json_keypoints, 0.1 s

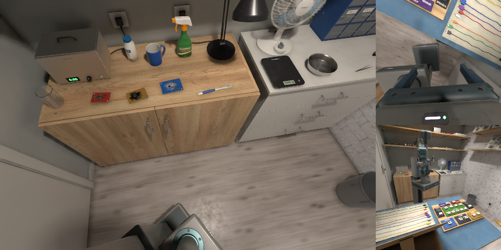R 272 -225 1142, 0 0 -100, 0 -100 0, 110. Base. Head 140 62. Camera -125 192 1523, -36 30 -88, 64 77 0
{"arm": {"points": [271.6, -224.8, 1261.9, 271.6, -159.8, 1141.9, 271.6, -289.8, 1141.9]}, "base": [0.0, 0.0, 0.000], "head": [2.444, 1.082]}

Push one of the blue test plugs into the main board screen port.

{"arm": {"points": [271.0, -225.5, 1261.8, 270.9, -160.5, 1141.8, 271.0, -290.5, 1141.8]}, "base": [11.0, -0.6, -0.121], "head": [2.442, 1.082]}
